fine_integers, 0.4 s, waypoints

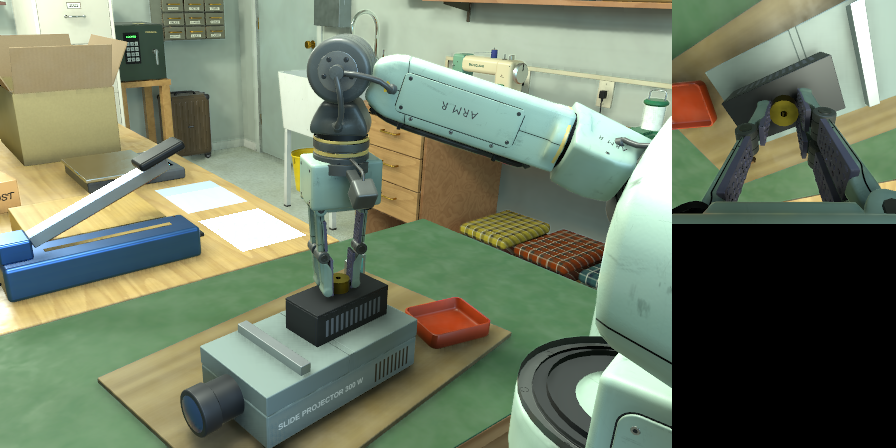R 603 -177 148, 0 0 -100, 50 87 0, 25. Base. Camera 173 327 471, 61 -71 -36, -75 -66 2
60312,-17743,14810,8138,30323,6,2505,0,0,0

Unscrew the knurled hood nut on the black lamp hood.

60307,-17750,14804,-4900,31011,4,1556,-11,0,0
